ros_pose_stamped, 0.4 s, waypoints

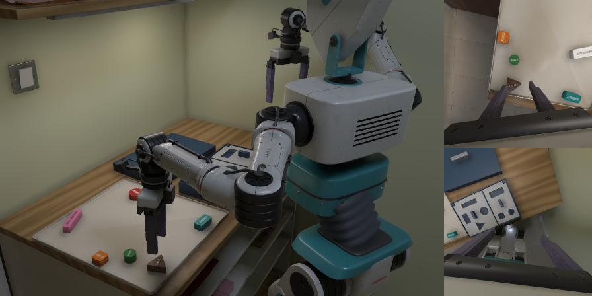R 367 -61 1095, 0 0 -100, 0 -100 0, 128. L 117 533 877, 2 1 -100, 77 -64 0, 60. Base. Camera -666 833 1523, 77 -48 -42, -52 -85 2
right_pose: {position: {x: 0.3665, y: -0.0609, z: 1.0947}, orientation: {x: -1.000, y: 0.000, z: 0.000, w: 0.000}}
right_gripper: {position: 0.1280}
left_pose: {position: {x: 0.1171, y: 0.5331, z: 0.8770}, orientation: {x: -0.906, y: -0.422, z: -0.011, w: 0.003}}
left_gripper: {position: 0.0602}
base: {forward: 0.0000, left: 0.0000, turn_left: 0.000}

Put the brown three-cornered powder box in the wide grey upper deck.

right_pose: {position: {x: 0.3667, y: -0.0609, z: 1.0940}, orientation: {x: -1.000, y: 0.000, z: 0.000, w: 0.000}}
left_pose: {position: {x: 0.1044, y: 0.5364, z: 0.8504}, orientation: {x: -0.909, y: -0.416, z: 0.000, w: 0.000}}
